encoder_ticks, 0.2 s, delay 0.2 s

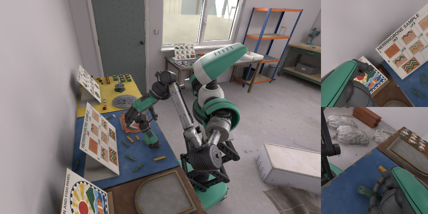R joints 79 9 -88 75 109 -74 -60, 384 107 15, -17 -12 -98, -54 84 -1, 3, tips 18 33 107, 18 58 108, 6 44 64, -10 41 57, -21 41 52. L joints 93 64 -35 112 74 -115 44, 445 319 403, 0 0 -100, -98 -19 0, 96, tips 15 12 123, 21 -106 124, 4 -106 125, -13 -107 122, -28 -104 102. Torso joints 224. Base. Camera 383 881 837, -2 -84 -55, -100 1 3
2948,2150,1050,2899,3292,1202,1368,3,18,33,107,18,58,108,6,44,64,-10,41,57,-21,41,52,3109,2780,1651,3322,2891,740,2550,96,15,12,123,21,-106,124,4,-106,125,-13,-107,122,-28,-104,102,224,0,0,2048

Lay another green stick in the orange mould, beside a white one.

2955,2330,1098,2982,3327,1255,1472,0,18,38,104,19,53,106,6,44,63,-10,42,56,-21,41,52,3108,2781,1651,3323,2891,741,2550,96,15,12,123,21,-106,124,4,-106,125,-13,-107,122,-28,-104,102,225,0,0,2048
